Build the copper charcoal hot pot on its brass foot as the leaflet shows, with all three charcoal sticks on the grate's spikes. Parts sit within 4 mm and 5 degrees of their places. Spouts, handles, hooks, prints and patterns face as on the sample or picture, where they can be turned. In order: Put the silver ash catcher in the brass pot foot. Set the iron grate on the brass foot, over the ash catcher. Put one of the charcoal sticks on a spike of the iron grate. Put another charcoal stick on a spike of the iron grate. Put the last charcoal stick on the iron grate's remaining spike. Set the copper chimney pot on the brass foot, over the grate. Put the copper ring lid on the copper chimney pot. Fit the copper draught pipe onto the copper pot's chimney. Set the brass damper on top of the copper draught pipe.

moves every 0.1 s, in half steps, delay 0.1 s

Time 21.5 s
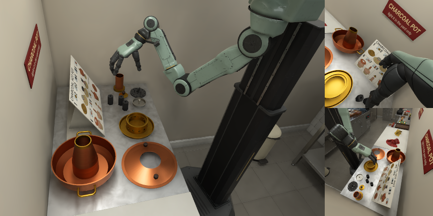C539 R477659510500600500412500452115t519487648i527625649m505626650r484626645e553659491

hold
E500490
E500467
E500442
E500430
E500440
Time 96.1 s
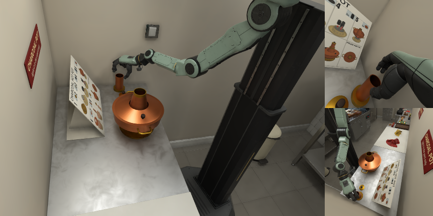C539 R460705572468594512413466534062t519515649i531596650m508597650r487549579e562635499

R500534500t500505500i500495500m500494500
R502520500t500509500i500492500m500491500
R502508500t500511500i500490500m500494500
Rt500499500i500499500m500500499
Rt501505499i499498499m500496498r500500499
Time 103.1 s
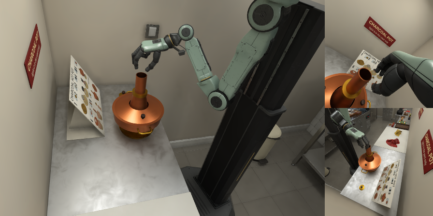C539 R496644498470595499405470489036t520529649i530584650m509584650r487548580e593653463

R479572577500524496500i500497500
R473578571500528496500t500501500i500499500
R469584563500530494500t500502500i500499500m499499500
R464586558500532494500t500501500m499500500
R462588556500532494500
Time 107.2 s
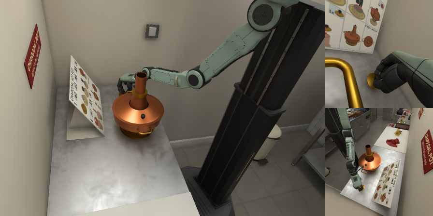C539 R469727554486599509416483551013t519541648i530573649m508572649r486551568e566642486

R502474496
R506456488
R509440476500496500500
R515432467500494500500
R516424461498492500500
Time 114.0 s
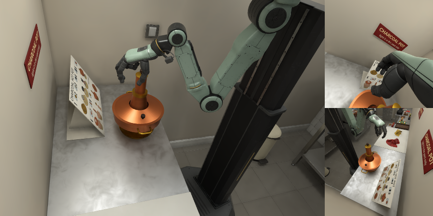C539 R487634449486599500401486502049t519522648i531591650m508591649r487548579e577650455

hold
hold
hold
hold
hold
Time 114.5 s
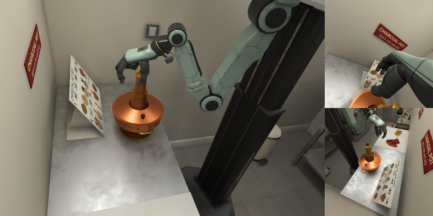C539 R487634449486599500401486502049t519522648i531591650m508591649r487548579e577650455

done
